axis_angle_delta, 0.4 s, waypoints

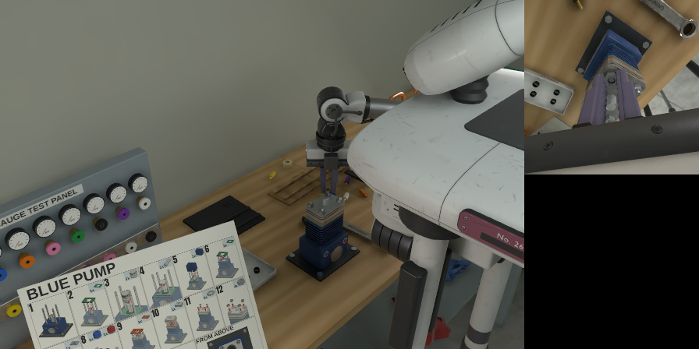R 533 -110 1013, 1 0 -100, -69 -72 -1, 13. Base. Camera -176 713 1751, 64 -55 -54, -67 -74 -3

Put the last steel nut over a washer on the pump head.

position: -0.1 0.0 -0.4; rotation: -0.16 0.31 -0.94 0.6; gripper: 0.9
base: 0.0 0.0 0.0
